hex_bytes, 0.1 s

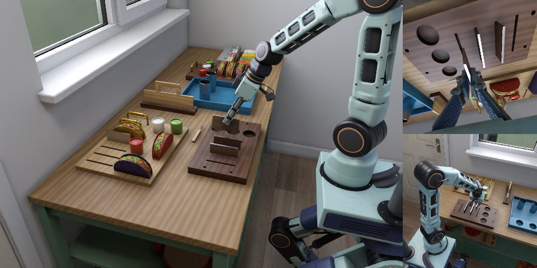R 108 584 1011, -39 91 11, -29 -1 -96, 4. Base. Camera 707, 1 54 84, 100 -2 0

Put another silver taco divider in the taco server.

8747D786B80F809806FFF800800800
